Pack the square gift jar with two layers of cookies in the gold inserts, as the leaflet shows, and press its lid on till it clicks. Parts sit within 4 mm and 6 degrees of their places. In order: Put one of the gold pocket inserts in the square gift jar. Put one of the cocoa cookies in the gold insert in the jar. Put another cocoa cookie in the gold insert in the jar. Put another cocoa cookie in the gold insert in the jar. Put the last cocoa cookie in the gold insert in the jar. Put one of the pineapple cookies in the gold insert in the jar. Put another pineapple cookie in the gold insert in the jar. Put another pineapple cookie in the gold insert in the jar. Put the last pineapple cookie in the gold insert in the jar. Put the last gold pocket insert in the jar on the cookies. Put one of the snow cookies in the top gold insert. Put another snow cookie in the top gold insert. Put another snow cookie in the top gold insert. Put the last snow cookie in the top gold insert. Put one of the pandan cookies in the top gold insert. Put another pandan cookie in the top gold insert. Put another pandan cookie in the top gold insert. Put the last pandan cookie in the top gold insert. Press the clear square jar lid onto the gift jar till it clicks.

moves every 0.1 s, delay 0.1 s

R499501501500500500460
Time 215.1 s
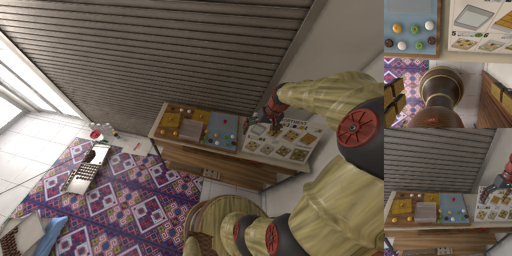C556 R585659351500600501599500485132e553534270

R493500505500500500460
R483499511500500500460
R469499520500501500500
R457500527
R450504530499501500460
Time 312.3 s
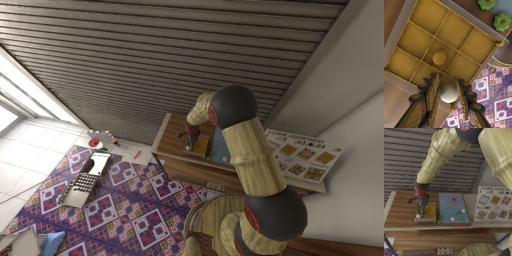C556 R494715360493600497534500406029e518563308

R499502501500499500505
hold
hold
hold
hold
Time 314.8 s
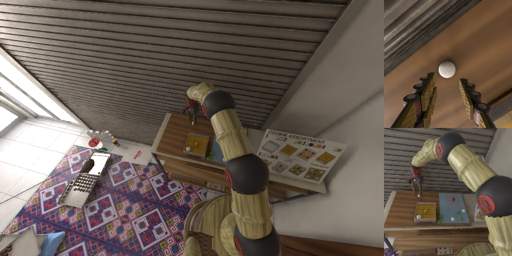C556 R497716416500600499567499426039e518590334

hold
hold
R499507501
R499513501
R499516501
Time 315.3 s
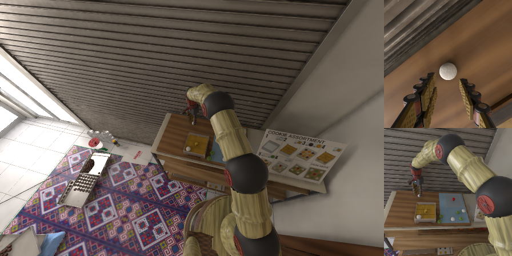C556 R497719416500600500567500426039e518593336

R499513502
R499509502
R499506501
hold
hold
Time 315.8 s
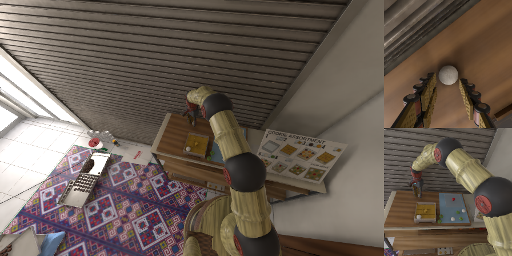C556 R497723416500600500567500426039e517595336

R499502501500500500487
hold
hold
hold
hold
hold
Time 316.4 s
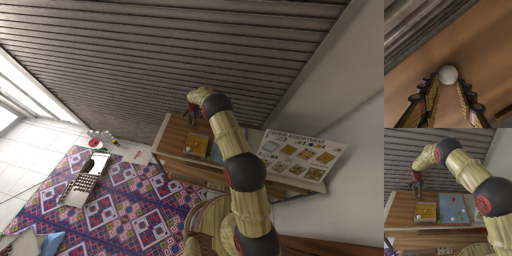C556 R497723416500600500567500426030e517595336

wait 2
R500492501
R500482500
R502468495
R505463486
R510465474500500499500
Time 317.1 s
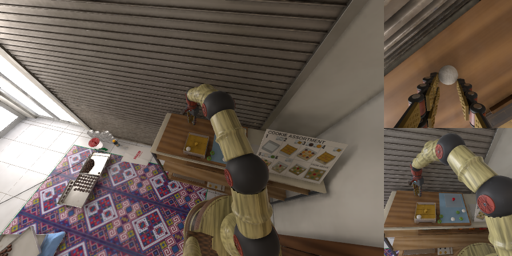C556 R498714414500600501567501426030e519585331

R515474463
R517485455500500498500
R518492454501500497500
R518498452
R518500453500500498500
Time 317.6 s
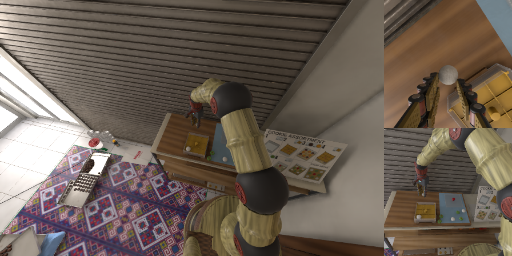C556 R506704394502600504567501426030e523566316

R518503455500500498500
R517505459500500497500
R512508469500500498500
R507510480
R503509491
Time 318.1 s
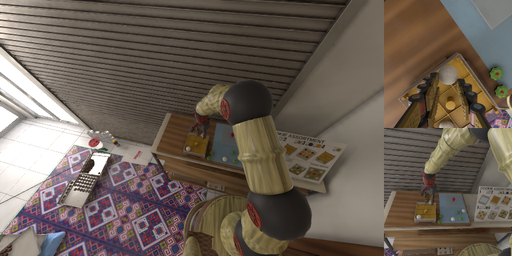C556 R514706374505600505567501426030e526559307

hold
hold
hold
R498509501
R498517501
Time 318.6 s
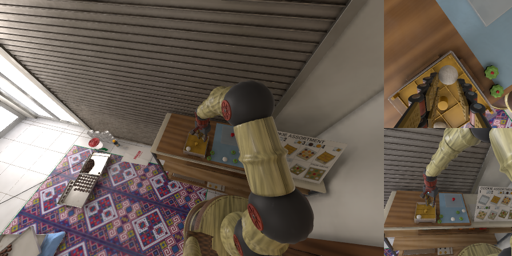C556 R515707372505600505567500426030e526560308

R499522501
R499519502
R499513500
R499506500500500500510
R499502501500500500505
